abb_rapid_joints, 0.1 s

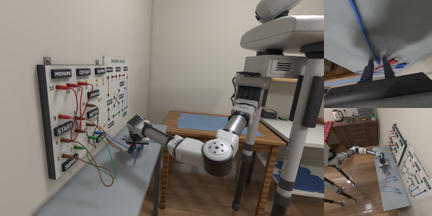R joints -60 65 91 103 -95 -67 51, 726 -99 816, 2 -64 -77, 100 2 1, 26. Torso joints 645. Base. Camera 615 773 1247, 0 -97 -24, -100 -1 6
MoveAbsJ [-59.8,64.9,90.9,103.3,-94.8,-67.5,51.0], vmax, fine, tool0;
g_MoveTo 25.6;
Set_torso [645.0];
Set_base [0.0,0.0,0.0];

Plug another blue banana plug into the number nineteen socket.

g_MoveTo 0.0;
Set_base [0.1,0.0,0.0];
